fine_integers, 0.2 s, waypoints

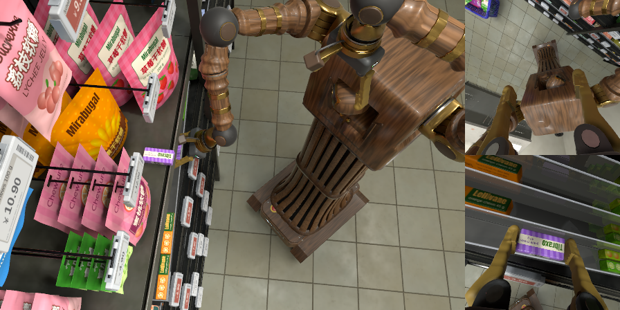R 562 -295 1122, 60 -51 -62, -65 -76 0, 79. L 299 7 1599, 0 0 -100, 0 -100 0, 100. Camera 715 194 2208, -24 -31 -92, -77 64 -1
56235,-29457,112235,24166,-8997,11776,7919,29903,740,159865,-31373,-36,8,10000

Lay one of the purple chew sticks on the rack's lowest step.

56209,-29458,112173,24180,-8996,11776,9429,29909,738,159869,-31387,-31,-4,10000
